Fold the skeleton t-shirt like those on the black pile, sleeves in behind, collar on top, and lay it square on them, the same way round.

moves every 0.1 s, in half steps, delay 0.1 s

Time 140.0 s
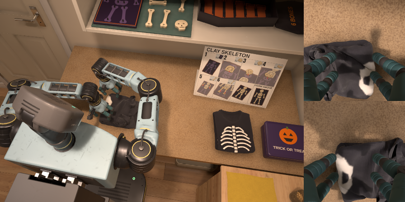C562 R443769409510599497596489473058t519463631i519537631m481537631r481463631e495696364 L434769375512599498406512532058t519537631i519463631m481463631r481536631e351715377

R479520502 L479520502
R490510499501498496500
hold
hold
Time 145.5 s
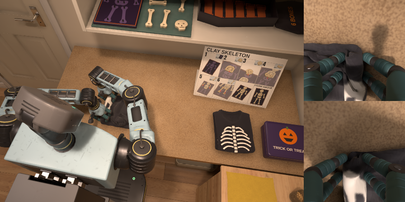C562 R438787410515599497595485473022t519482631i519520631m481524632r481471631e481706361 L431787378516599497404516523025t519519631i519479631m481472631r481519631e347721371

Rt500505500i500495500m500494499 Lt500495500r500495500
Rt500505500i500494500m500493499 Lt500495500i500506499r500495500
Rt500505500 Lt500495500i500507499r500495500
Rt500505500i500494499m500494499 Lt500495500r500495500
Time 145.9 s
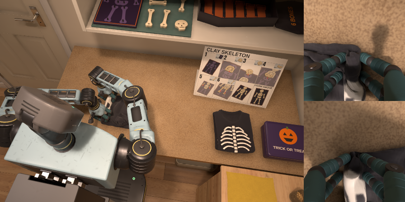C562 R439787410515599497595485473012t519487631i519516632m481521632r481471631e481706361 L431787378516599497404516523016t519514631i519481632m481472631r481515631e347721371

Rt500505500i500494499m500494499 Lt500495500i500507500r500494500
Rt500505500i500494500 Lt500495500i500502500r500494500
Rt500506500i500494500m500494500 Lt500494500i500502499r500493500
Rt500506499i500493499 Lt500494499r500493499
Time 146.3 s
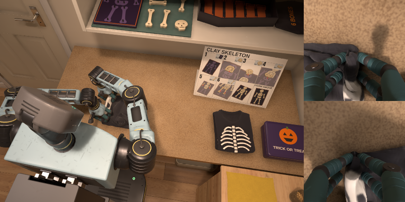C562 R439787410515599497595485473005t519491632i519513632m481519631r481471631e481706361 L431787378516599497404516523011t519510632i519482633m481472631r481510632e347721371

Rt500505498i500492497m500494498r500503500 Lt500493499r500492499
Rt500517491i500474487m500475489r500523494 Lt500493499m500499501r500492499
Rt500527483i500460473m500461477r500539483 Lt500495498i500508498m500504500r500494498
Rt500531478i500455464m500459471r500541477 L501502496t500484491i500527488m500524493r500479487
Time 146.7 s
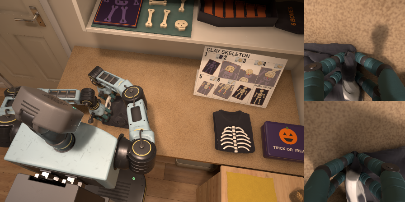C562 R439787410515599497595484473001t519494632i519511632m481509628r481482629e481706361 L430787378516599497404516523009t519505632i519481632m481471631r481503632e347721371

Rt500532478m500469476r500532480 Lt500474483i500541475m500540482r500466473
Rt500531478 Lt500471478i500546467m500544475r500464466
Lt500473480m500540477r500467469
L498506499i500545468
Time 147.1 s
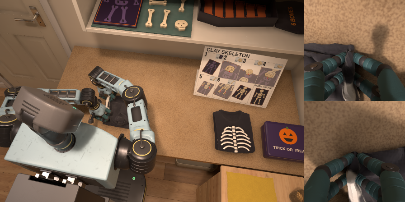C562 R439787410515599497595485473001t519494631i519511632m481506627r481486628e481706361 L431787378516599497404516523003t519502630i519483631m481478630r481498628e347721372

hold
L498504499
hold
R501504498
hold
R501502498
hold
hold
hold
hold
hold
R499504498
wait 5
R503492497500498500500 L501498498499502502500
R505482497498496499500 L503488497499504502500
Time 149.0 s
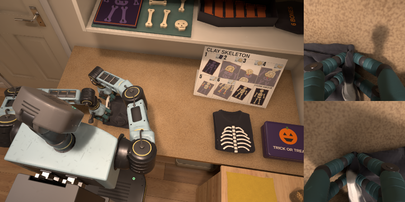C562 R439787410515599497595485473001t519494631i519511632m481506627r481486628e481706361 L431786378516599497404516523003t519502630i519483631m481478630r481498628e347721372

R507474496 L505478497
R509466496m500469476 L507470496
R510462493 L510464494
R512458493 L510460493
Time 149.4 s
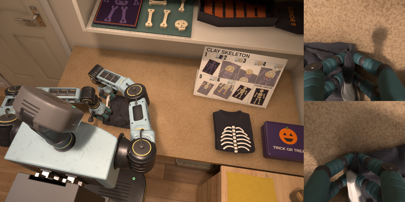C562 R439783410515599496596484475001t519494631i519511632m481506627r481486628e483704362 L432783378515599496404516524002t519502630i519483631m481478630r481498628e348720372

R514454494 L512456493
R514450494500502500500 L512452495500502500500
R514446494 L512446495
R515444492 L510444493500504500500
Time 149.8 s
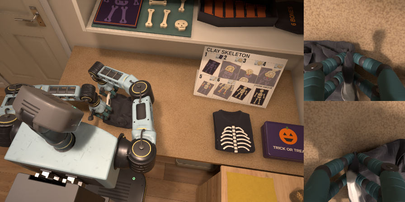C562 R441776409515599497595484475001t519494631i519511632m481506627r481486628e488700363 L433776378515599496404516525002t519502630i519483631m481478630r481498628e349719374

R515440490500502500500 L513440491
R515434490500504500500 L513434491499504502500
R518430488500506500500 L511430491499506502500
R518426488500508500500 L511426491500508500500
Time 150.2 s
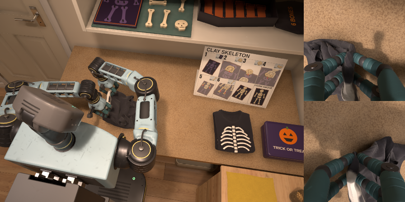C562 R444766408515599497595485473001t519494631i519511632m481506627r481486628e494695364 L435766377515599496405516527002t519502630i519483631m481478630r481498628e350716376

R520422487498510499500 L509422490500510500500
R519418485498512499500 L508418488500512500500
R521418485498512499500 L505418489500514500500
R521418485500514500500 L505420491499514502500e517462521
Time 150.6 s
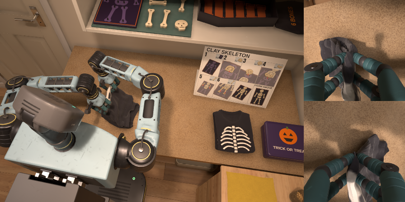C562 R447753406515599496593485468001t519494631i519511632m481506627r481486628e499689364 L436753375515599495407516532002t519502630i519483631m481478630r481498628e353712379

R520418487500516500500 L504420493501516502500
R520418487500518500500 L502420494501516502500
R520418487499518502500 L501418496501518502500
R520420487499520502500 L499420496501520504500e517450519
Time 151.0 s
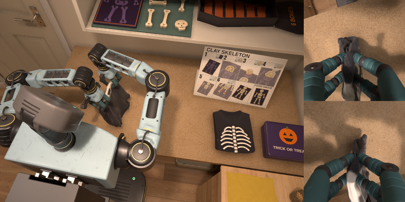C562 R450740405514599495590485460000t518494631i519511632m481506627r481486628e504682363 L437740374514599494409515540002t519502630i519483631m481478630r481498628e355706382

R520424489501522504500 L499424498501522504500e515438519
R520430487501522504500 L498430499503524505500e510428517
R520440487503524505500 L496440501503524505500e507428512
R522450488503524505500 L495450503503524505500e506432508
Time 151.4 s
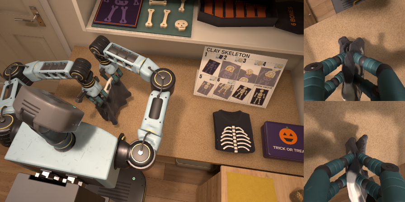C562 R453728403511599494585488449000t518494631i519510632m481506627r481486628e509677362 L436728374511599494415512551002t519502630i519483631m481478630r481498628e358697385

R522462489503524505500 L497462503503524505500e505442505
R522470489503524505500 L498470506505526505500e507456504
R521476491503526505500e519496493 L498476508505526505500e506458502
R521478491505526505500e526494489 L497478510505526505500e501456502
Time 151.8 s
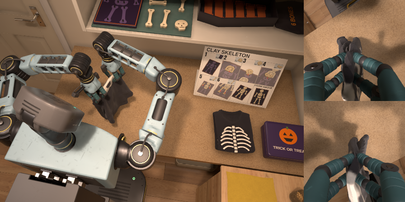C562 R456721401507600495578491438000t518494631i519510632m481505627r481486628e513674360 L436722376507600495422509562002t519502630i519483631m481478630r481498628e358687386

R519482493505526505500 L499482512505526505500e506462500
R519484493505526505500 L499484512505526505500
R519488493503526503500 L498488514505526505500
R518490495503524503500 L498490514505524505500
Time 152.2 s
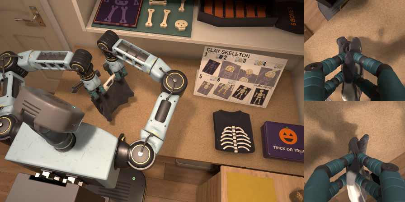C562 R459719401503600497568495427000t518494631i519510632m481505627r481486628e518674358 L435719378504600496432505573002t520502630i519484631m481478630r481498628e359681386

R516492494505522504500 L498492514505522504500
R514494494505522504500 L499494512505522504500e506484500
R514494494503522503500 L501494513505520504500e504480499
R512496495503520503500 L501496511505518504500e502476499
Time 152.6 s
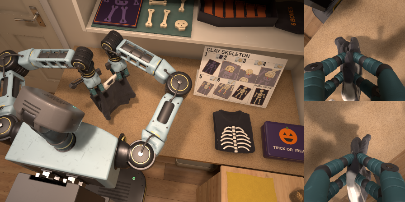C562 R462717400501600499558498419000t518494631i519510632m481505627r481486628e522674356 L435718381501600499442502581002t520502630i519484631m481478630r481498629e360679386

R507498496 L500498508
L499498504502508501500
hold
hold
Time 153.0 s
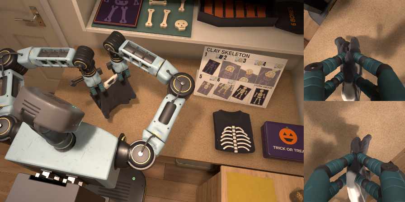C562 R463717400500600500553500415000t518494631i519510632m481505627r481486628e524673355 L435718382500600500447500585002t520502630i519484631m481478630r481498629e361676386

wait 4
L499500498
hold
hold
hold
L499498496 B501498497
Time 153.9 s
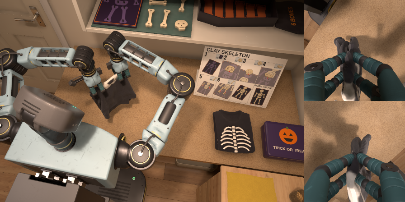C562 R463717400500600500553500415000t518494631i519510632m481505627r481486628e524673355 L435718382500600500448500585002t520502630i519484631m481478630r481498629e360676386

B502491488
B504482475
B506473462
B508464451
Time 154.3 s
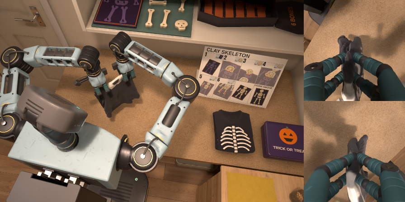C562 R473717398501600500548500412000t518494631i519510632m481505627r481486628e530673351 L444717382501600500452500588002t520502630i519484631m481478630r481498629e368676389

B509457442
B510452434
B510448429
L497498495 B510446426
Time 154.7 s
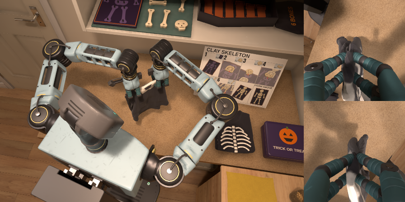C562 R513717387500600500531500405000t518494631i519510632m481505627r481486628e557673332 L482718377500600500469500595002t520502630i519484631m481478630r481498628e404676397

B510445425
B510447426
B510450431
B509455438
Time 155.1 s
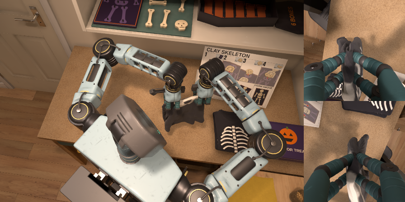C562 R557717364500600500509500400000t518494631i519510632m481505627r481486628e587673301 L524718361500600500491500600002t520502630i519484631m481478630r481498628e452676399

B508461447
B507469457
B505477468
B503486481
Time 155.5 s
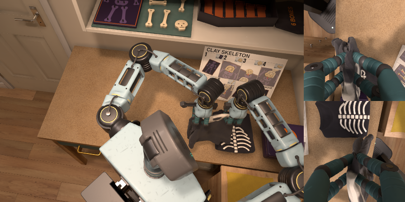C562 R583717343500600500494500400000t518494631i519510632m481505627r481486628e605673274 L550717345500600501506499600002t520502630i519484631m481478630r481498628e488676393

hold
R495498503
hold
hold
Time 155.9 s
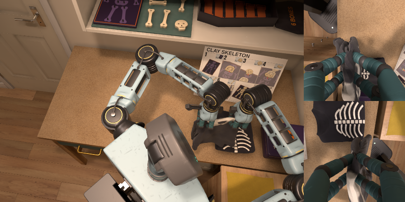C562 R585717341500600500492500400000t518494631i519510632m481505627r481486628e608673268 L552718343500600500508500600002t520502630i519484631m481479630r481498628e494676391

hold
hold
hold
hold
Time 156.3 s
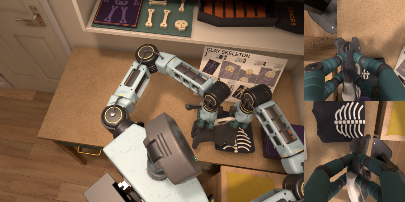C562 R586717340500600500492500400000t518494631i519510632m481505627r481486628e608673268 L553718343500600500509500600002t520502630i519484631m481479630r481498628e495676391

hold
hold
hold
hold
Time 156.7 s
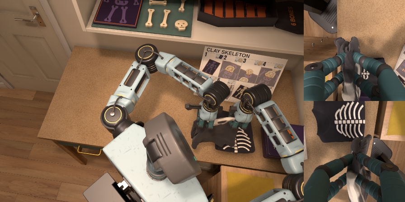C562 R586717341500600500492500400000t518494631i519510632m481505627r481486628e608673268 L552718343500600500508500600002t520502630i519484631m481479630r481498628e495676391

hold
hold
hold
hold
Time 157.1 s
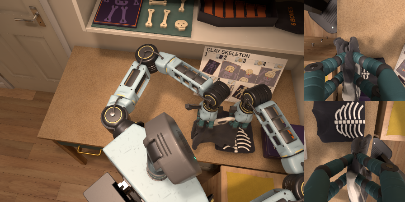C562 R586717341500600500492500400000t518494631i519510632m481505627r481486628e608673268 L552718343500600500508500600002t520502630i519484631m481479630r481498628e495676391

hold
hold
hold
hold
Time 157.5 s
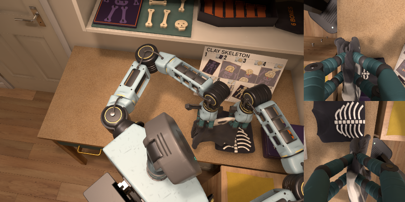C562 R586717341500600500492500400000t518494631i519510632m481505627r481486628e608673268 L552718343500600500508500600002t520502630i519484631m481479630r481498628e495676391

hold
hold
hold
hold
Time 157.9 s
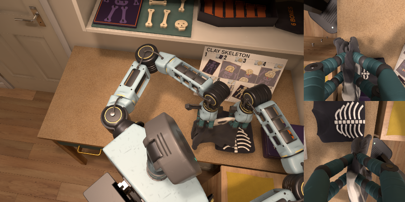C562 R586717341500600500492500400000t518494631i519510632m481505627r481486628e608673268 L552718343500600500508500600002t520502630i519484631m481479630r481498628e495676391

R502498501 L503498503
R507498504502500501500 L509496507502500501500
R516498511504500499500 L517496513504500499500
R522498517506500500500 L524496517
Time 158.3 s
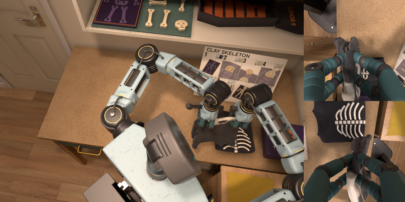C562 R586717341500600500492500400000t518494631i519510632m481505627r481486628e608673268 L553717344500600501508499600002t520502630i519484631m481479630r481498628e495676391

R531498523506500500500 L531496521506500500500
R537496529509500498500 L538496527509500498500
R545496533511500499500 L545496533511500499500
R549496539513500497500 L549496539513498497500
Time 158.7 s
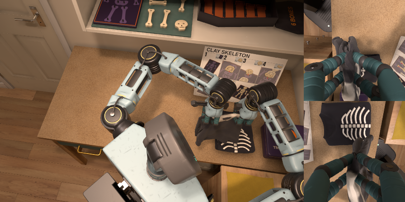C562 R592717345500600504492504400000t518494631i519510632m481505627r481486628e607674269 L559717348500600504508496600002t520502630i519484631m481479630r481498628e497675389

R553494542515500498500 L553496542515498498500
R555494547515498498500 L556494545515498498500
R559494550517498499500 L557494547517500499500
R560496552519498499500 L558496552519500497500
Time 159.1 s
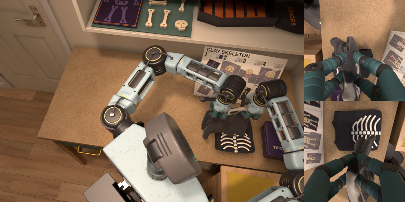C562 R601716353500599512493512401000t518494631i519510632m481505627r481486628e607674271 L568716355500599512507488599002t520502630i519484631m481479630r481498628e502674387

R559498556521500498500 L558496554521500498500
R557498557521500498500 L555498555521500498500
R553498556524500496500 L553498556524498496500
R550498558524500496500 L550498558524498496500
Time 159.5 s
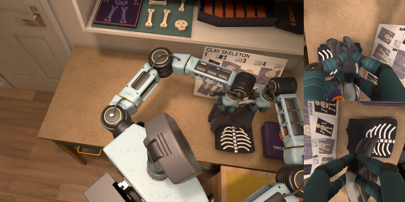C562 R611716362501598522494522403000t518494631i519510632m481505627r481486628e605675274 L578716364501598522507478597002t520502630i519484631m481479630r481498629e507672383

R548500557526500497500 L548500557526500497500
R544500558526500497500 L546500557526500497500
R542502556528500497500 L542502556528500497500
R539502555526500497500 L539502553526500497500
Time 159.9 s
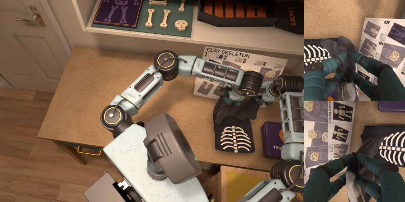C562 R619716372502594535495535406000t518494631i519510632m481505627r481486628e603677278 L586716374501594535506465594002t520502630i519484631m481479630r481498629e512671378

R534504549525500499500 L532502549526500497500
R527502545523500498500 L529502546524500496500
R522504539523500498500m500470477 L524504540523500498500r500466468
R519504536521500498500 L519504536521500498500
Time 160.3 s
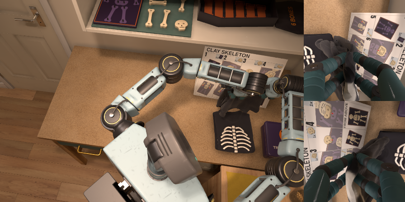C562 R625717380502588547495547412000t518494631i519510632m481504627r481485628e601679282 L592717382502588547505453588002t520502630i519484631m481479629r481498629e516671374

R516506532519502499500 L516506532519502499500
R513508527517502499500 L513508527517502499500
R509510521515500498500 L509510521515502498500
R508508517513500497500 L507510519513500497500
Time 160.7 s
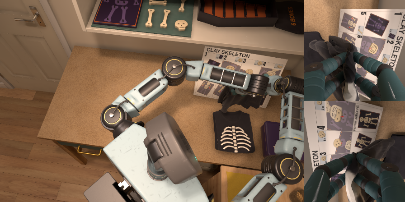C562 R628718386503583555495555417000t518494631i519510632m481504627r481485628e599682284 L595718388502583555505444583002t520502630i519484631m481479629r481498629e518671372

R504506514511500499500 L504508516511500499500
R503506511508500500500 L503506511509500498500
R500506508508500500500 L500504508506500500500
L499504504504500499500
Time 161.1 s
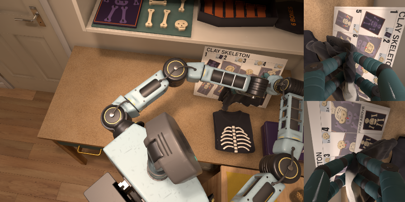C562 R630719389503580560496560420000t518494631i519510632m481504627r481485628e599683285 L597719391503580560504440580002t520502630i519484631m481479629r481498629e519672371

L499502502
hold
L498498499502500501500
hold
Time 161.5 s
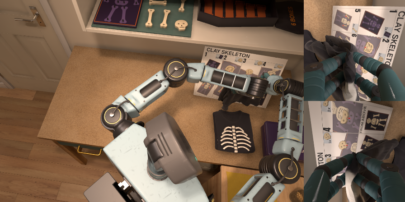C562 R630720390503579561496561421000t518494631i519510632m481504627r481485628e599684285 L597720391503579561504439579002t520502630i519484631m481479629r481498629e519673371

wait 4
R494498498 L494498498
hold
hold
R495498496
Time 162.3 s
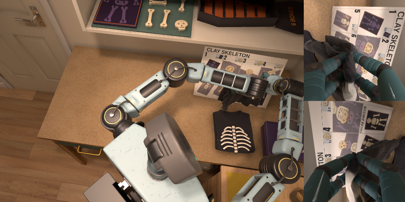C562 R630720390503579561496561421000t518494631i519510632m481504627r481485628e599684285 L597720391503579561504439579002t520502630i519484631m481479629r481498629e519673371

hold
hold
hold
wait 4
R497508497 L496510499
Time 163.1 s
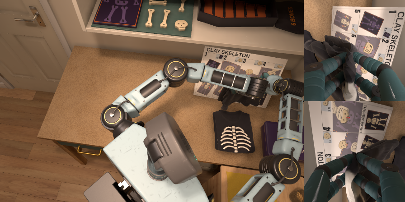C562 R629720390503579561496561421000t518494631i519510632m481504627r481485628e599684285 L597720391503579561504439579002t520502630i519484631m481479629r481498629e519673371

R495518496 L496520499
R495528496 L496530499
R495532496 L496534499
R495536495 L494536498
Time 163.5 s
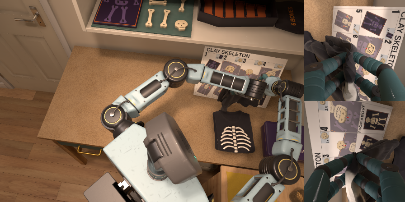C562 R629724390503579561496561421000t518494631i519510632m481504627r481485628e599686284 L596724391503579561504439579002t520502630i519484631m481479629r481498629e519675371

R495540495 L493538496
R495542488 L494542490
R493544481 L494544484498502499500
R493540473498500501500 L495542474
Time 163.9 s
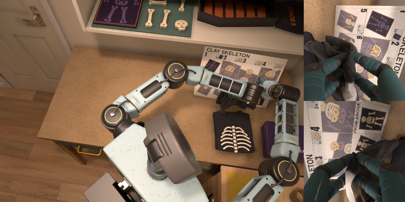C562 R629730389503579561496561421000t518494631i519510632m481504627r481485628e600689283 L596730391503579561504439579002t520502630i519484631m481479629r481498629e519677372

R496536463496500501500 L495536465496500499500
R495530453494500500500 L494528455496500501500
R495524443 L493524444494500500500
R494522434494500500500 L493522436494500500500
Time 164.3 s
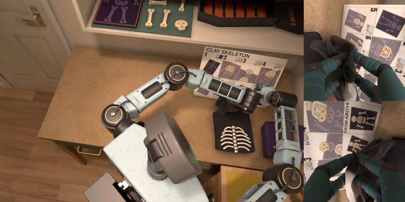C562 R628736383503580560496560420000t518494631i519510632m481504627r481485628e603692278 L596736385503580560504440580002t520502630i519484631m481479629r481498629e520680371

R493520429 L494520432494500500500
R495520430493500502500 L494520432494500500500
R494520432493500502500 L494520432494500500500
R494522434491500502500 L493522436494500500500
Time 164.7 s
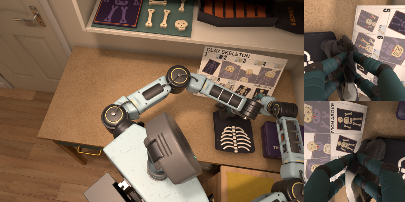C562 R628740372503582557496557418000t518494631i519510632m481504627r481485628e609693267 L595740374503582557504443582002t520502630i519484631m481479629r481498629e522681369

R495522436 L495522436494500500500
R495524438494500500500 L494524440494500500500
R495524443494500500500 L495524443494500500500
R494526446494500500500 L494526446494500500500
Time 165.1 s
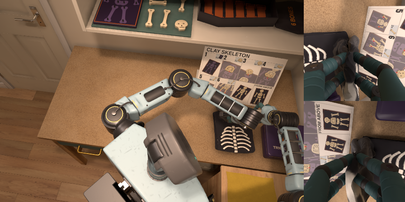C562 R627744362503584554495554416000t518494631i519510632m481504627r481485628e612694257 L594744364503584554504446584002t520502630i519484631m481479629r481498629e524683366

R495528453494500500500 L495528451
R494530457494500500500 L494530457496500501500
R495530459 L494530461496500501500
R496530463496500501500 L494530463494500500500
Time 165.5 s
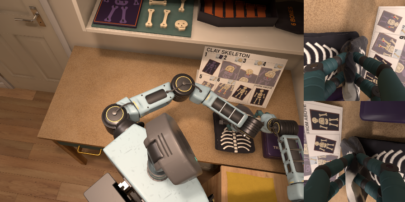C562 R627748354503586551495552414000t518494631i519510632m481504627r481485628e613695251 L594748356502586551504449586002t520502630i519484631m481479629r481498629e526686363

R497528466496500501500 L495528467
R496526470496500501500 L496526472
R494522476496500501500i500456464 L496524476496502499500
R494514484 L497514482
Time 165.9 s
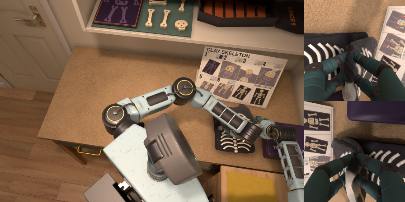C562 R627753348503587549495550413000t518494631i519510632m481504627r481485628e613696246 L594753350502587549504451587002t520502630i519484631m481479629r481498629e527689360

hold
R497502497 L495502496500500500500
hold
hold
